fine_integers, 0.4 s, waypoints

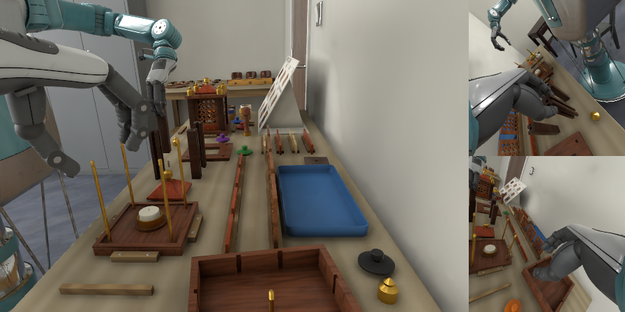R 422 -206 1059, 2 36 -93, 74 62 26, 47, tips 15 16 124, 24 78 126, 6 78 126. L 312 334 992, 0 0 -100, -1 100 0, 18, tips 15 -29 124, 24 -62 125, 7 -63 125. Base. Camera 590 -494 1153, -9 94 -34, 100 8 -5
42248,-20587,105855,-12059,-27143,-5188,4678,1491,1619,12413,2402,7797,12557,630,7796,12561,31169,33404,99172,-214,31411,37,1843,1526,-2908,12416,2382,-6232,12543,650,-6270,12543,0,0,0

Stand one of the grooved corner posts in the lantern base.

42249,-20592,105859,-12059,-27144,-5187,4734,1502,1594,12413,2399,7850,12552,625,7847,12555,31377,32773,100617,-212,31411,28,367,1672,-4022,12103,2277,-5645,12349,641,-5774,12345,-8,16,-1
